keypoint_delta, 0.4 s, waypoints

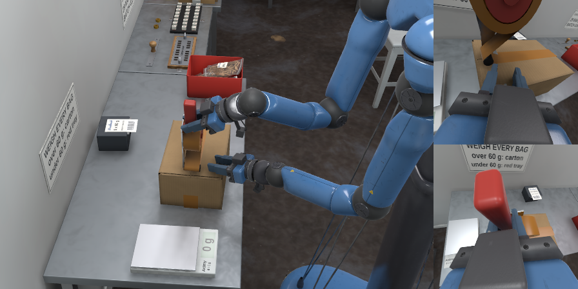R -64 963 1238, -80 54 25, 11 -28 95, 26. L 21 1151 1276, -84 25 49, 50 -1 86, 36. Base. Camera 2112, 1 64 77, 100 -2 0

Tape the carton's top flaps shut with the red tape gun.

R495505470503493528497506478 L499508498501506500501506500 B500500500
